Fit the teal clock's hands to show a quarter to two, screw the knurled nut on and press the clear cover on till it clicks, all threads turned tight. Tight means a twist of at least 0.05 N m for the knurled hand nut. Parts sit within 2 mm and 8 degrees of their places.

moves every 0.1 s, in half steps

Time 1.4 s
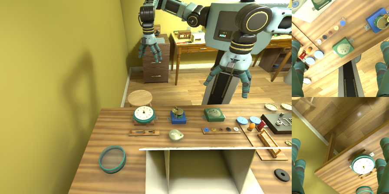C540 R497582440500600500577500437112t519434631i519566631m481566631r481434631e513518514 L567577353500600500423500564112t519566631i519434631m481434631r481566631e643529346

R504498501 L503500500
hold
hold
L504498501
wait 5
L506502502t500499500i500501500m500501500r500499500
L515514510500508500500t500488500i500512500m500512500r500488500
L529532518500516500500t500488500i500512500m500512500r500488500
L546554529500526500500t500489500i500511500m500511500r500489500
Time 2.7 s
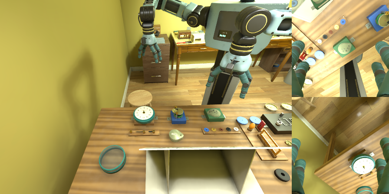C540 R497582440500600500577500437112t519434631i519566631m481566631r481434631e513518514 L569580355500600500426500567098t519556631i519443632m481443632r481558632e645530346

L563572537500534500500t500489500i500511500m500511500r500489500
L571584543502538501500t500489500i500511500m500511500r500489500
L577588545502542501500t500489500i500511500m500511500r500489500
L575588547500542500500t500489500i500511500m500511500r500489500
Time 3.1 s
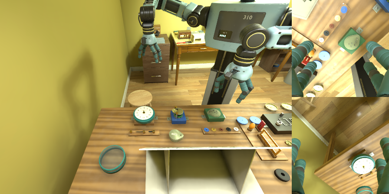C540 R497582440500600500577500437112t519434631i519566631m481566631r481434631e513518514 L580594361499600500442500581072t519543631i519455631m481455631r481545631e655536343

L574586545501540498500t500489500i500511500m500511500r500489500
L563574540501536498500t500489500i500511500m500511500r500489500
L551560532503528500500t500488500i500512500m500512500r500488500
L532536520500518500500t500488500i500512500m500512500r500488500
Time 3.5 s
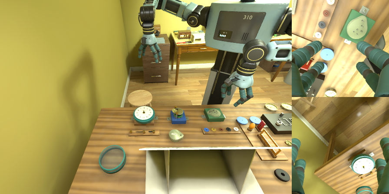C540 R497582440500600500577500437112t519434631i519566631m481566631r481434631e513518514 L590606368500600500460500592049t519531632i519466632m481466632r481534632e663542342

L517516511500508500500t500494499i500513499m500513499r500487499
Lt500494499i500506499m500506499r500494499
Li500506500m500506500r500494500
Lt500492498i500510497m500510497r500490497
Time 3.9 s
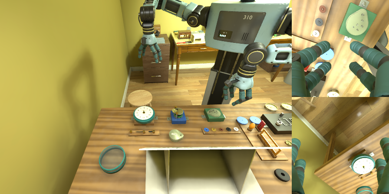C540 R497582440500600500577500437112t519434631i519566631m481566631r481434631e513518514 L593610370500600500465500594026t519520631i519478631m481478631r481522631e664543342

Lt500499500i500502500m500502500r500497500
Lt500493498i500512496m500512496r500488496
Lt500503501i500497501m500497501r500503501
L504498501t500503501
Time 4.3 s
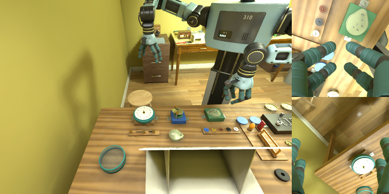C540 R497582440500600500577500437112t519434631i519566631m481566631r481434631e513518514 L593610370500600500465500594013t519515629i519486629m481486629r481514629e664543342

Li500494502m500494502r500506502
hold
hold
hold
B505498497
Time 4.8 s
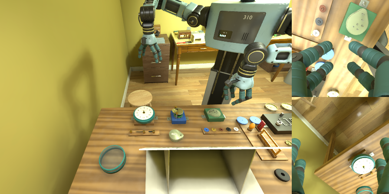C540 R497582440500600500577500437112t519434631i519566631m481566631r481434631e513518514 L593609370500600500465500594022t519519631i519481631m481481631r481519631e664543342

B512494491
B521488485
B530484479
B538480474
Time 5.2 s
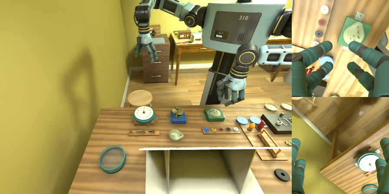C540 R488581442500600500575500433112t519434631i519566631m481566631r481434631e506518515 L582609368499600500469500595022t519519631i519481631m481481631r481519631e650543337

B543476469
B548473466
B552472463
B554470461
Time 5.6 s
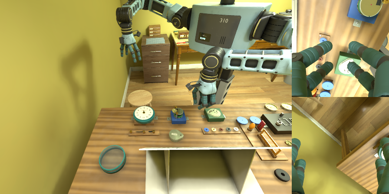C540 R464582447500600500568500426112t519434631i519566631m481566631r481434631e491518519 L550609365500600500479500598022t519519631i519481631m481481631r481519631e616543328

B554469461
R500500503 B554470462
B552471463
B549473465
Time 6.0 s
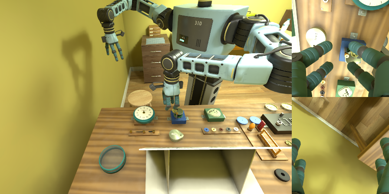C540 R438582457500600500558500419112t519434631i519566631m481566631r481434631e473518525 L514609365500600500490500600022t519519631i519481631m481481631r481519631e575543321

B544476468
B538480473
B531483478
B523487483
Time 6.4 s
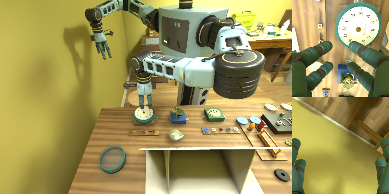C540 R420582467501600500551500414112t519434631i519566631m481566631r481434631e461518531 L488609369500600500499500600022t519519631i519481631m481481631r481519631e546543319

B515492489
hold
hold
hold
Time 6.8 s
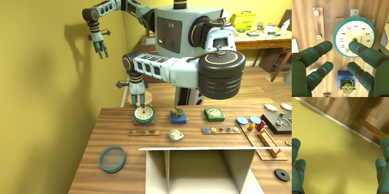C540 R417582469500600500550500413112t519434631i519566631m481566631r481434631e459518533 L482609370500600500501500600022t519519631i519481631m481481631r481519631e539543319

hold
hold
hold
hold
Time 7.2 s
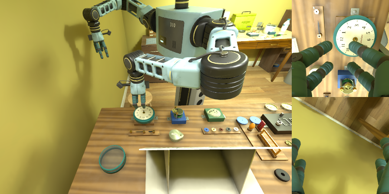C540 R417582469500600500550500413112t519434631i519566631m481566631r481434631e458518533 L482609369500600500501500600022t519519631i519481631m481481631r481519631e539543319

hold
hold
hold
hold
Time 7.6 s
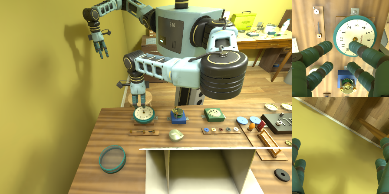C540 R417582469500600500550500413112t519434631i519566631m481566631r481434631e459518533 L483609370500600500501500600022t519519631i519481631m481481631r481519631e539543319

hold
L514518488
L531538476
L551564461
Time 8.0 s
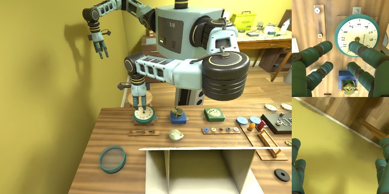C540 R417582469500600500550500413112t519434631i519566631m481566631r481434631e458518533 L484612368500600500501500600022t519519631i519481631m481481631r481519631e542544318

L561578451
L569590445500502500500
L570592443
L562584450
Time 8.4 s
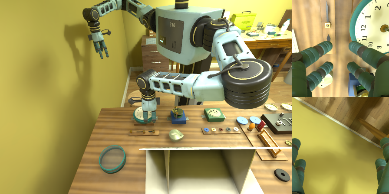C540 R417582469500600500550500413112t519434631i519566631m481566631r481434631e458518533 L495627359500600500501500600023t519519631i519481631m481481631r481519631e555549316

L552568460
L533542475
L517518488
hold
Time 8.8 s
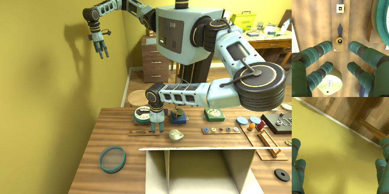C540 R417582469500600500550500413112t519434631i519566631m481566631r481434631e458518533 L502637353500600500501500600023t519519631i519481631m481481631r481519631e562551315

hold
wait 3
L500498503
hold
hold
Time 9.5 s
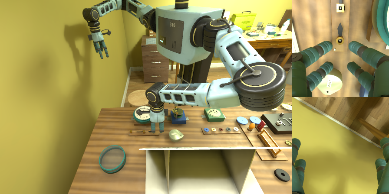C540 R417582469500600500550500413112t519434631i519566631m481566631r481434631e458518533 L502636353500600500501500600023t519519631i519481631m481481631r481519631e562551315

hold
L503514500
L503528500
L503534500
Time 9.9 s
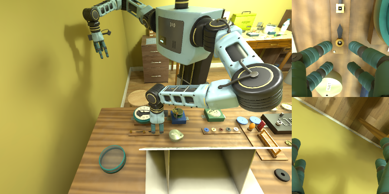C540 R417582469500600500550500413112t519434631i519566631m481566631r481434631e458518533 L502639353500600500501500600023t519519631i519481631m481481631r481519631e561552316

L501530498
L501518498
hold
hold
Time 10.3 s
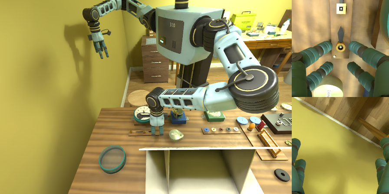C540 R417582469500600500550500413112t519434631i519566631m481566631r481434631e458518533 L502643353500600500501500600023t519519631i519481631m481481631r481519631e560554316

Lt500496500i500505500m500505500r500495500
hold
Lt500496500i500505500m500505500r500495500
Lt500496500i500505500m500505500r500495500
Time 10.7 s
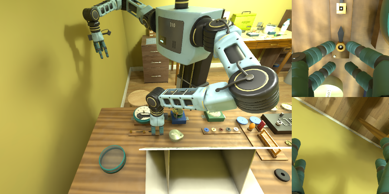C540 R417582469500600500550500413112t519434631i519566631m481566631r481434631e458518533 L502643353500600500501500600013t519515631i519485631m481485631r481514631e560554316

Lt500496500i500505500m500505500r500495500
Lt500498500i500502500m500505500r500495500
Lt500501500i500500499m500505500r500495500
Li500500499m500505500r500495500
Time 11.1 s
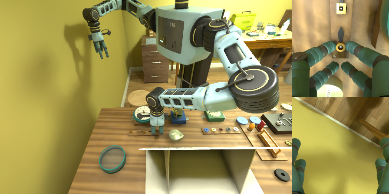C540 R417582469500600500550500413112t519434631i519566631m481566631r481434631e458518533 L502643353500600500501500600012t519514631i519486631m481491631r481509631e560554316

Lm500505500r500495500
Lt500497499i500504499m500502499r500498499
Lt500495499i500506499m500504498r500496498
hold
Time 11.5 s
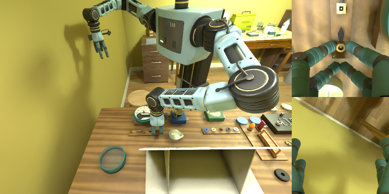C540 R417582469500600500550500413112t519434631i519566631m481566631r481434631e458518533 L502643353500600500501500600010t519513631i519487631m481493631r481507631e560554316

Li500506498
hold
hold
L502482501
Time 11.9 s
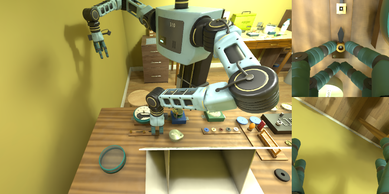C540 R417582469500600500550500413112t519434631i519566631m481566631r481434631e458518533 L502642353500600500501500600010t519513631i519488631m481493631r481506631e560554316

L502462501500498500500
L502432504500492500500e514472496
L500414510500482500500e511468496
L488420534500470500500e481474498
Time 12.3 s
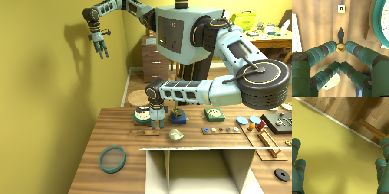C540 R417582469500600500550500413112t519434631i519566631m481566631r481434631e458518533 L502631354500600500495500600009t519513631i519488631m481493631r481506631e562550315

L475438561500458500500e448492502
L462464587498450499500e409508509
L455484599498446499500e392518517
L452496602500446500500e387522528
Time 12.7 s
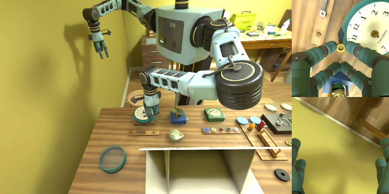C540 R417582469500600500550500413112t519434631i519566631m481566631r481434631e458518532 L495625369500600499465501594009t519513631i519488631m481493631r481506631e550550316

L455502599502448501500
L467512578502456501500
L479522552502464501500
L491520524502478501500
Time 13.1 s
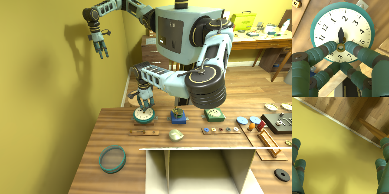C540 R417582469500600500550500413112t519434631i519566631m481566631r481434631e458518533 L488627382501600499442501582009t519513631i519488631m481493631r481506631e534554322

hold
hold
L503500500
hold
hold
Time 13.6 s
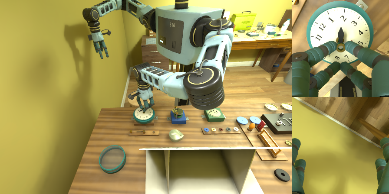C540 R417582469500600500550500413112t519434631i519566631m481566631r481434631e458518533 L488628382500600500440500580009t519513631i519488631m481493631r481506631e533555323

L501502498
L502504497
L502508497
L504510498
